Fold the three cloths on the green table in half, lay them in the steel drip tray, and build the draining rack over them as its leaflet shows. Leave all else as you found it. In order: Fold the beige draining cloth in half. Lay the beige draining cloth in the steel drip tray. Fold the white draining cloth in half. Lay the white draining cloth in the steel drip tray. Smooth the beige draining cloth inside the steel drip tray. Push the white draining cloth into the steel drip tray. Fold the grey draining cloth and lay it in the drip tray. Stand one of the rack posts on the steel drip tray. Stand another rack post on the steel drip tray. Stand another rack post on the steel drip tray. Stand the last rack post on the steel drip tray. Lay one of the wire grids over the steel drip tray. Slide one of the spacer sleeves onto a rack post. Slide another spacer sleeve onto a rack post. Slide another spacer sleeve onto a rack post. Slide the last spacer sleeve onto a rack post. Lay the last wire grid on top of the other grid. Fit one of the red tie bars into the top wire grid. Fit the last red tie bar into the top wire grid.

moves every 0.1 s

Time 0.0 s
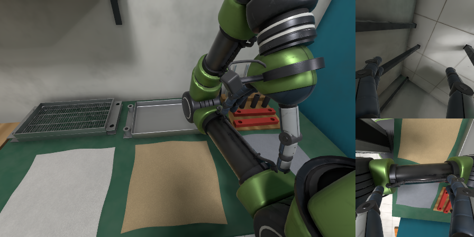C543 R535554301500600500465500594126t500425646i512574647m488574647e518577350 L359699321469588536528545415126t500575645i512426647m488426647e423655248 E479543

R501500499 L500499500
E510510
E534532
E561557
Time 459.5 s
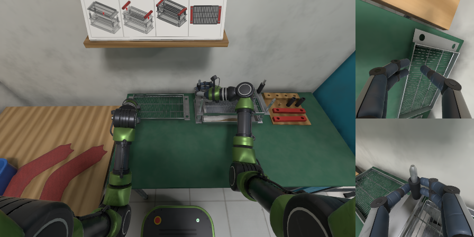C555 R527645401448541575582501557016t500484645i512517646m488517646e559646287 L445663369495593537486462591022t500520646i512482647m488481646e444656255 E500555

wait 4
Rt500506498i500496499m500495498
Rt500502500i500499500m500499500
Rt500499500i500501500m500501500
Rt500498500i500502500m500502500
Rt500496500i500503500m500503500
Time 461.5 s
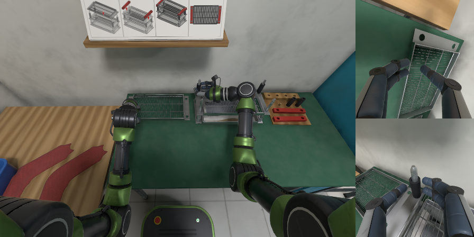C555 R527644400448541575582501557031t500475646i512523646m488523646e560646285 L445663369495593537486462591022t500520646i512482647m488481646e444656255 E500555

R511482485
R514478484500501501500
R519472485501502501500
R523468485501504501500
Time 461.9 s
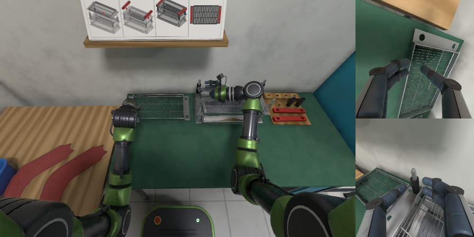C555 R532637394448541575583501556031t500475646i512523646m488523646e561647283 L445663369495593537486462591022t500520646i512482647m488481646e444656255 E500555

R528469486502506500500
R533473487502507500500
R539478488502509501500
R545483490502511501500
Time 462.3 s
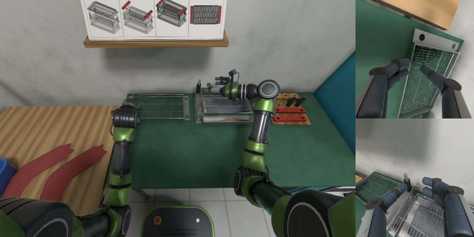C555 R541628390453539579586500551031t500475646i512523646m488523646e564648281 L445663369495593537486462591022t500520646i512482647m488481646e444656255 E500555

R551486491502514501500
R557488492501516500500
R562490493501518500500
R566492494501519500500
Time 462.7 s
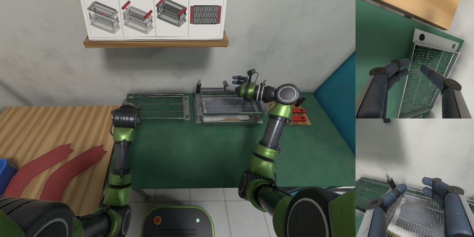C555 R562623388469537587594500534031t500475646i512523646m488523646e568649278 L445663369495593537486462591022t500520646i512482647m488481646e444656255 E500555

R568495495500520500500
R569496495500520500500
R569498495500521500500
R569499495500521500500
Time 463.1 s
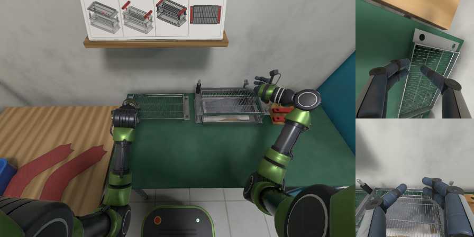C555 R586622386489537592599501511031t500475646i512523646m488523646e573649275 L445663369495593537486462591022t500520646i512482647m488481646e444656255 E500555

R570501495500521500500
R570502496500520499500
R569503496500519499500
R567504496500517499500
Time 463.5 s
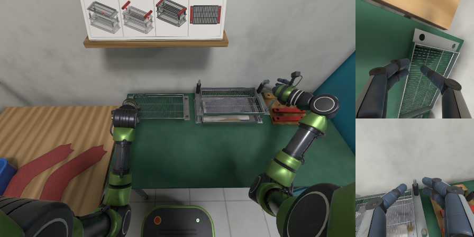C555 R611623385511538592599501488031t500475646i512523646m488523646e577648274 L445663369495593537486462591022t500520646i512482647m488481646e444656255 E500555

R564506496500516500500
R561510495500514500500
R557519494500512500500
R554528493501510499500
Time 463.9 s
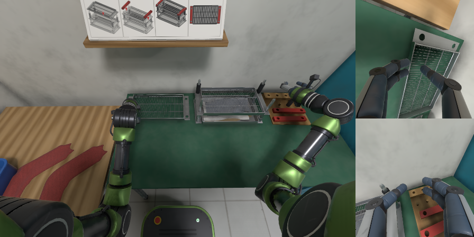C555 R630625384525538589596501473031t500475646i512523646m488523646e583646274 L445663369495593537486462591022t500520646i512482647m488481646e444656255 E500555

R548537494500508499500
R540542495500506500500
R529545498500504500500
R520546500500503500500
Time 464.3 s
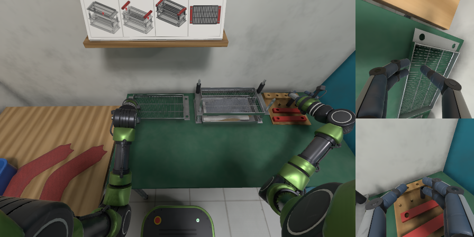C555 R647640383533537587594501465031t500475646i512523646m488523646e585646272 L445663369495593537486462591022t500520646i512482647m488481646e444656255 E500555

R513546501500503499500
R510544501
R509538501
R508530503
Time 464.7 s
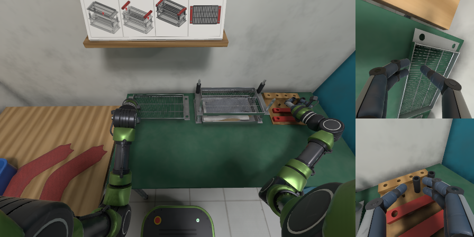C555 R652655384535537586593500462031t500475646i512523646m488523646e585646271 L445663369495593537486462591022t500520646i512482647m488481646e444656255 E500555

R508521508
R507515513
R505509515
R504505514
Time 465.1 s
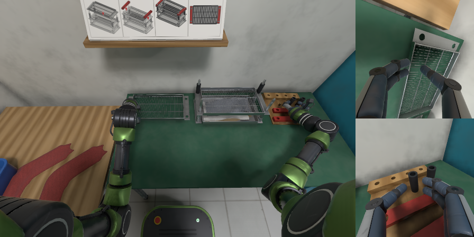C555 R654662387535537586593500462031t500475646i512523646m488523646e588644274 L445663369495593537486462591022t500520646i512482647m488481646e444656255 E500555

R503503511
R503501509
R502501508
R502501507
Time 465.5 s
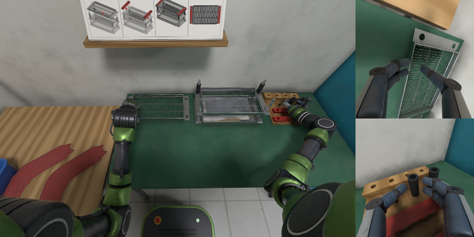C555 R656663391535537586593500462031t500475646i512523646m488523646e590642277 L445663369495593537486462591022t500520646i512482647m488481646e444656255 E500555

R502500506
R501500504
R500499502
R500499501
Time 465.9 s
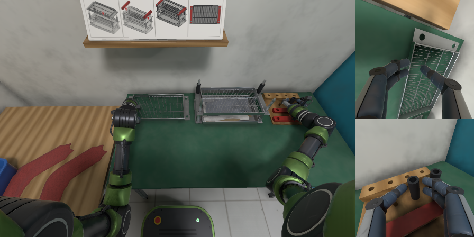C555 R657664393535537586593500462031t500475646i512523646m488523646e591641279 L445663369495593537486462591022t500520646i512482647m488481646e444656255 E500555

hold
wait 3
R499498499
R499497499
hold
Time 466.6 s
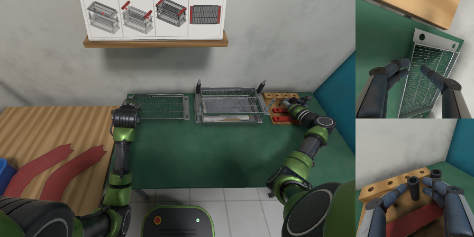C555 R657664393535537586593500462031t500475646i512523646m488523646e591641279 L445663369495593537486462591022t500520646i512482647m488481646e444656255 E500555

hold
hold
Rt500505499i500496500m500496500
Rt500506499m500495500
Rt500506500i500496500
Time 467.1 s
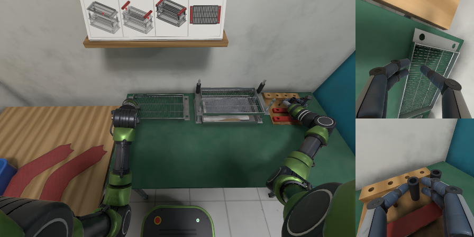C555 R657664393535537586593500462024t500479645i512521646m488520646e591641279 L445663369495593537486462591022t500520646i512482647m488481646e444656255 E500555

Rt500505500i500496500m500495500
Rt500504500i500496500m500495500
Rt500505500i500496500m500495500
Rt500499500i500495500m500499500
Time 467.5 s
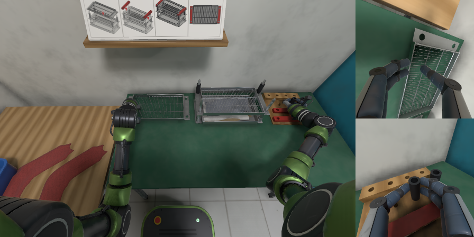C555 R657664393535537586593500462017t500483646i512518647m488517647e591641279 L445663369495593537486462591022t500520646i512482647m488481646e444656255 E500555

Rt500503499i500499499m500498499
Rt500506497i500497498m500496498
Rt500510496i500496498m500494498
hold
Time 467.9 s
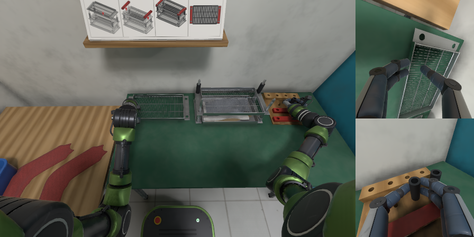C555 R657664393535537586593500462016t500484645i512517646m488516646e591641279 L445663369495593537486462591022t500520646i512482647m488481646e444656255 E500555

Ri500494498m500494498
Rt500507498
hold
hold
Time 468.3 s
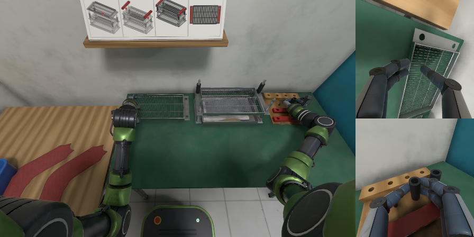C555 R657664393535537586593500462016t500484645i512517646m488516646e591641279 L445663369495593537486462591022t500520646i512482647m488481646e444656255 E500555

hold
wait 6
R499494499
R499489499
R499482499
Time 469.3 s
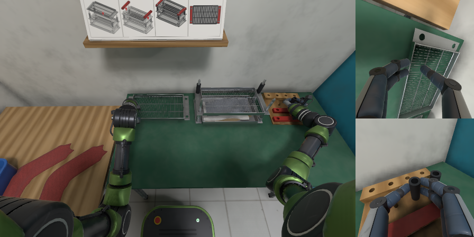C555 R657662393535537586593500462016t500484645i512517646m488516646e591641279 L445663369495593537486462591022t500520646i512482647m488481646e444656255 E500555

R499477499
R499471499
R498467498
R494463495
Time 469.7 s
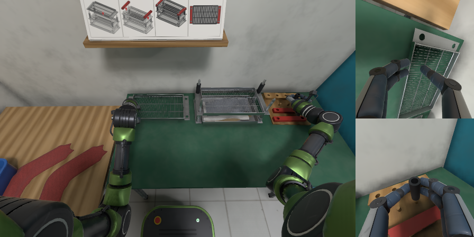C555 R657655393535537586593500462016t500484645i512517646m488516646e591641279 L445663369495593537486462591022t500520646i512482647m488481646e444656255 E500555

R489461492
R484460489
R480459486
R476460484500500501500
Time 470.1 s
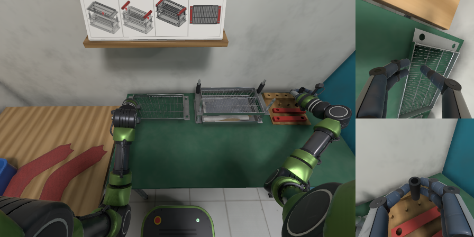C555 R653643391535537586593500462016t500484645i512517646m488516646e589642277 L445663369495593537486462591022t500520646i512482647m488481646e444656255 E500555

R473461482
R469462481499499501500
R465464480498499501500
R462467479
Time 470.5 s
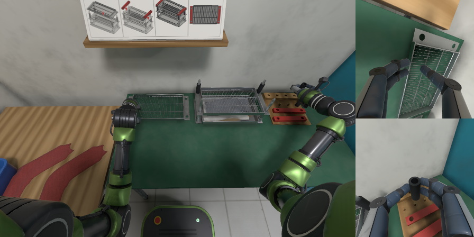C555 R643628384534539586593501463016t500484645i512517646m488516646e585645275 L445663369495593537486462591022t500520646i512482647m488481646e444656255 E500555

R461471479498499500500
R461475480
R461479481499498500500
R461483482499498499500
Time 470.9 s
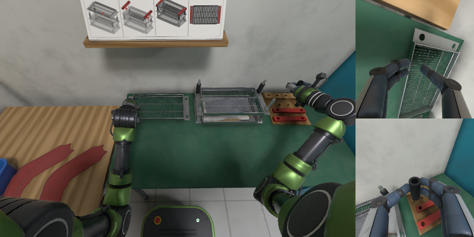C555 R630620378534540585593500463016t500484645i512517646m488516646e580648272 L445663369495593537486462591022t500520646i512482647m488481646e444656255 E500555

R462486483
R464489484499499498500
R465491485499499498500
R469493487
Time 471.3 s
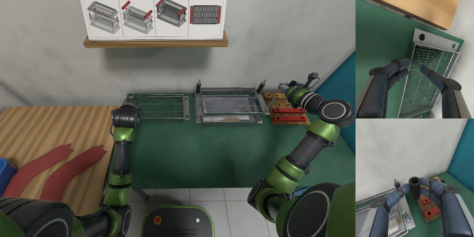C555 R617616372533541585593498465016t500484645i512517646m488516646e575650269 L445663369495593537486462591022t500520646i512482647m488481646e444656255 E500555

R472494489
R478496491499499499500
R483497493
R489498495
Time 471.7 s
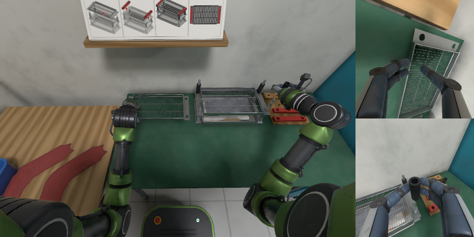C555 R609614369533541585594496465016t500484645i512517646m488516646e571652267 L445663369495593537486462591022t500520646i512482647m488481646e444656255 E500555

Ri500495499m500493498
hold
hold
hold
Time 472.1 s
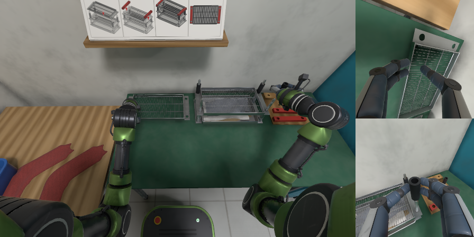C555 R608614369533542585594496466016t500484645i512517646m488516646e570652266 L445663369495593537486462591022t500520646i512482647m488481646e444656255 E500555

R499500499
R499503499
R499505498
R498506498501500499500
R499506498
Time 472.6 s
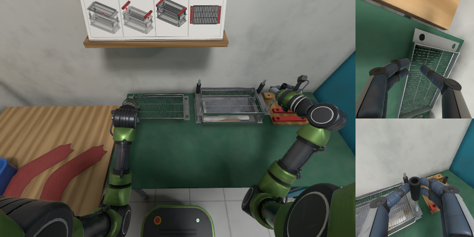C555 R608616369533541585594496466016t500484645i512517646m488516646e570652265 L445663369495593537486462591022t500520646i512482647m488481646e444656255 E500555

R499506499
R499506499
R499506499
R499507499
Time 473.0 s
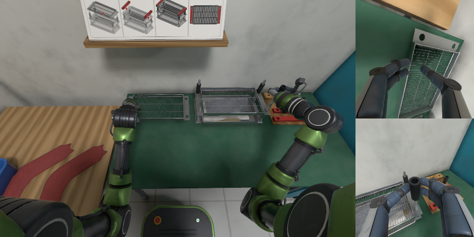C555 R608618369533541585594496466016t500484645i512517646m488516646e568653263 L445663369495593537486462591022t500520646i512482647m488481646e444656255 E500555

R500507499
R500507499
R500507499
R499506499
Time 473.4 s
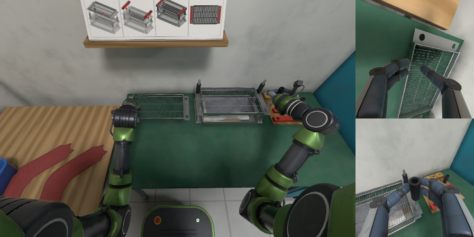C555 R608621369533541585594496466016t500484645i512517646m488516646e567654262 L445663369495593537486462591022t500520646i512482647m488481646e444656255 E500555

R499506499
R499506499
R499506499
R500506499
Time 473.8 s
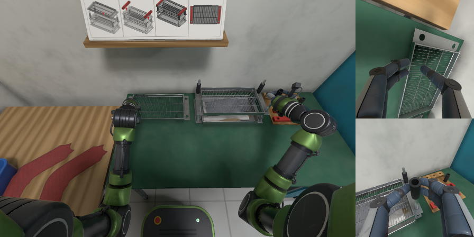C555 R608623369533541585594496466015t500484645i512516646m488516647e566654260 L445663369495593537486462591022t500520646i512482647m488481646e444656255 E500555

R500507499i500495498m500492497
R500507499
R499507499
R499506499
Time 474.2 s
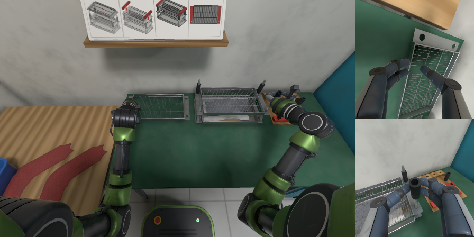C555 R608626369533541585594496466015t500484645i512516646m488516646e565654259 L445663369495593537486462591022t500520646i512482647m488481646e444656255 E500555

R499506499
R499506499
R499507499
R499507499
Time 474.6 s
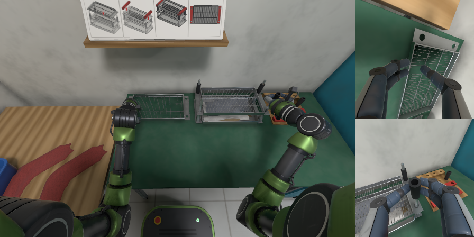C555 R608628369533541585594496466015t500484645i512516646m488516646e564655258 L445663369495593537486462591022t500520646i512482647m488481646e444656255 E500555

R499507499
R500506499
R500506499
R500506499
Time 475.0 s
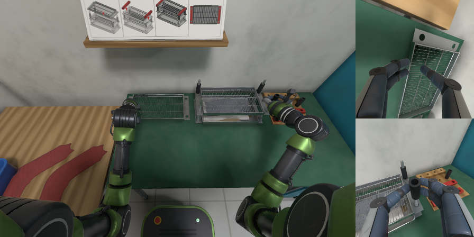C555 R608631369533541585594496466015t500484645i512516646m488516646e563655257 L445663369495593537486462591022t500520646i512482647m488481646e444656255 E500555

R499507499
R499507499
R499507499
R499506499
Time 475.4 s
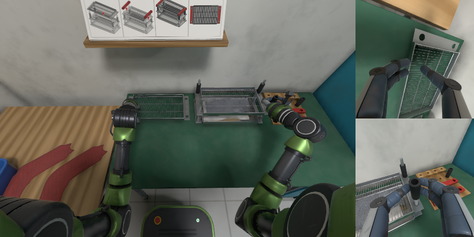C555 R608633369533541585594496466015t500484645i512516646m488516646e562655255 L445663369495593537486462591022t500520646i512482647m488481646e444656255 E500555

R499506499
R499506499
R500507499
R500507499
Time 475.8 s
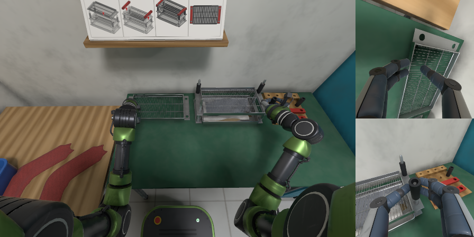C555 R607636369533541585594496466015t500484645i512516646m488516646e562655254 L445663369495593537486462591022t500520646i512482647m488481646e444656255 E500555

R500507499
R499506499
R499506499
R499506499
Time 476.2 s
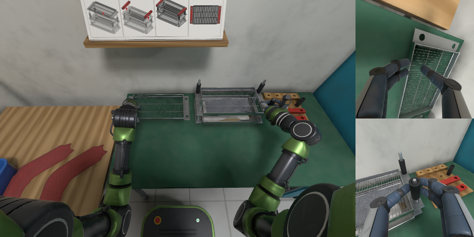C555 R608638369533541585594496466015t500484645i512516646m488516646e561656253 L445663369495593537486462591022t500520646i512482647m488481646e444656255 E500555

R500507499
R500507499
R500507499
R499506499
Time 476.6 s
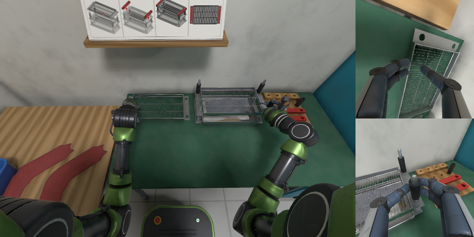C555 R608641369533541585594496466015t500484645i512516646m488516646e560656252 L445663369495593537486462591022t500520646i512482647m488481646e444656255 E500555

R499506499
R499505499
R500505499500500500500
R500504499
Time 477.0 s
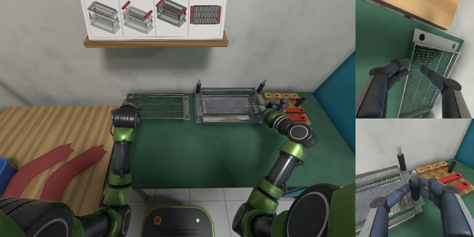C555 R608643369533541585594496466015t500484645i512516646m488516646e560656252 L445663369495593537486462591022t500520646i512482647m488481646e444656255 E500555

R500504499
R499503499
R499503499
R499503499
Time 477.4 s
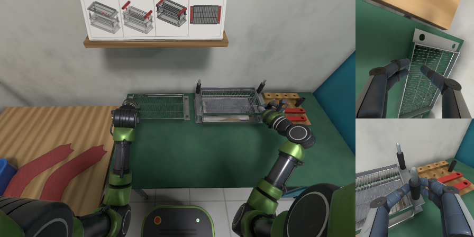C555 R608645369533541585594496466015t500484645i512516646m488516646e559656251 L445663369495593537486462591022t500520646i512482647m488481646e444656255 E500555

R499503499
R500499499
hold
hold
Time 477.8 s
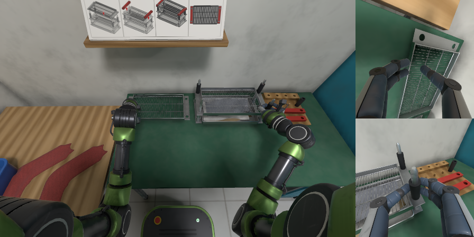C555 R608645369533541585594496466015t500484645i512516646m488516646e559656251 L445663370495593537486462591022t500520646i512482647m488481646e444656255 E500555

hold
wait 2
Ri500496499
R499500499t500503499i500498500m500496499
Rt500499500i500501500m500501500
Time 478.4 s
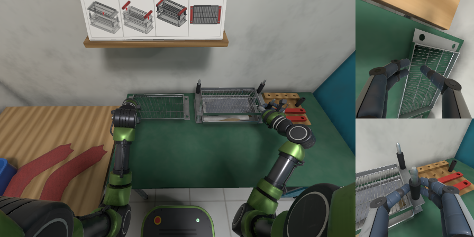C555 R608645369533541585594496466016t500484645i512517646m488516646e559656251 L445663370495593537486462591022t500520646i512482647m488481646e444656255 E500555

Rt500498500i500501500m500502500
Rt500497500i500503500m500503500
Rt500496500i500504500m500504500
Rt500494500i500506500m500505500
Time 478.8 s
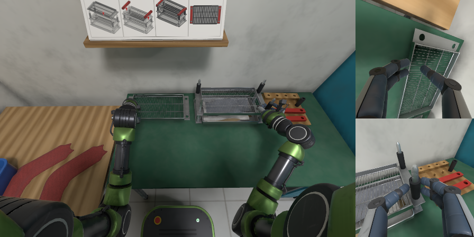C555 R608645369533541585594496466021t500481645i512519646m488519646e559656251 L445663369495593537486462591022t500520646i512482647m488481646e444656255 E500555

hold
Ri500503500
Ri500501500
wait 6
R496498494
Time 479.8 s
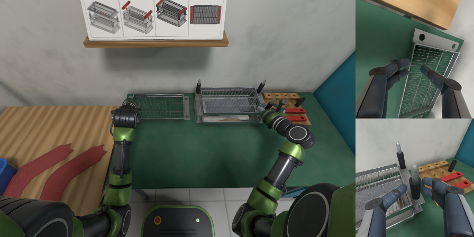C555 R608645369533541585594496466030t500476645i512524646m488523646e559656251 L445663369495593537486462591022t500520646i512482647m488481646e444656255 E500555

R493497488
R491496481
R491495478
R495496477
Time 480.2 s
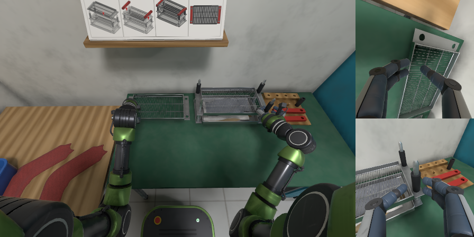C555 R605644363533541585594496466030t500476645i512524646m488523646e556656247 L445663369495593537486462591022t500520646i512482647m488481646e444656255 E500555

R501497478
R516499482501500501500
R530500487502500502500
R541501495503500503500
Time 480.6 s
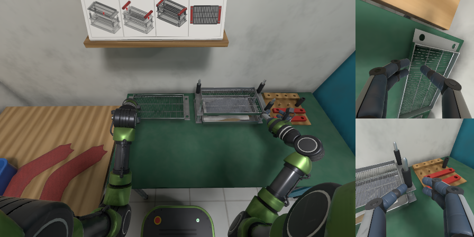C555 R611643357532540586594498466030t500476645i512524646m488523646e555656245 L445663370495593537486462591022t500520646i512482647m488481646e444656255 E500555

R546502501504501503500
R547504506
R548506509502502501500
R548509512501503500500
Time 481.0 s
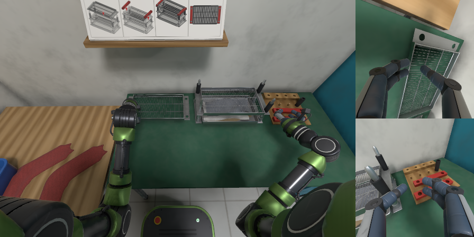C555 R627645360532538587594501465030t500476645i512524646m488523646e563656252 L445663370495593537486462591022t500520646i512482647m488481646e444656255 E500555

R548511513501504499500
R547513514
R545513515500504499500
R544513518
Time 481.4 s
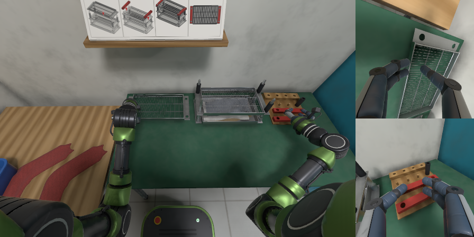C555 R641649364535537586592501462030t500476645i512524646m488523646e573653258 L445663370495593537486462591022t500520646i512482647m488481646e444656255 E500555

R541513521499503499500
R538512525500503499500
R535512527
R531512529500502500500
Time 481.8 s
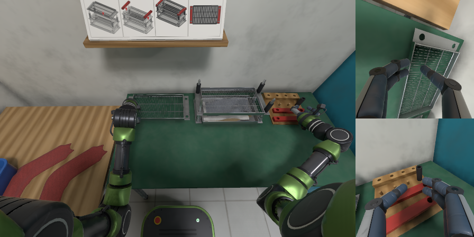C555 R655654372538537585591500459030t500476645i512524646m488523646e582649266 L445663369495593537486462591022t500520646i512482647m488481646e444656255 E500555

R527512529
R523512527
R519511525500501500500
R515511522
